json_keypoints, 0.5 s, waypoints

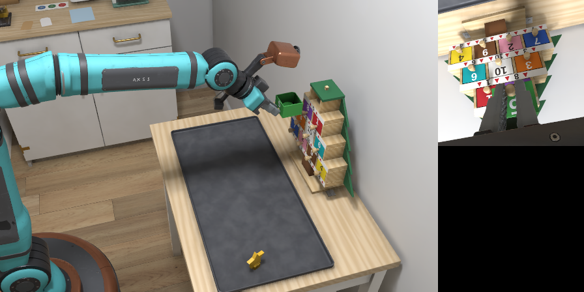R 811 111 257, 70 7 -71, -11 99 0, 12. Camera 487 -849 1050, 13 72 -68, 98 -18 -1
{"arm": {"points": [726.9, 101.8, 342.3, 812.5, 94.6, 257.0, 809.1, 126.7, 256.9]}}

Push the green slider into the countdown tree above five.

{"arm": {"points": [755.5, 78.6, 364.0, 841.5, 72.7, 279.3, 838.9, 99.9, 279.3]}}
